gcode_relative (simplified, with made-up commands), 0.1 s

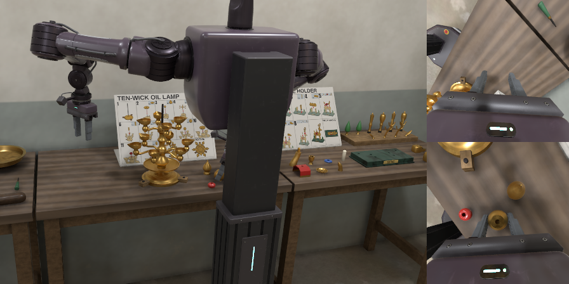R 348 -90 802, 17 30 -94, 87 -50 0, 43. L 432 416 973, 0 0 -100, 83 56 0, 48. Base. Camera -1130 516 1536, 87 -34 -35, -34 -94 6

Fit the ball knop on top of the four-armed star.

T1 G91 G1 X-0.5 Y1.2 Z8.9 A0.0 B0.0 C0.0 S30.6
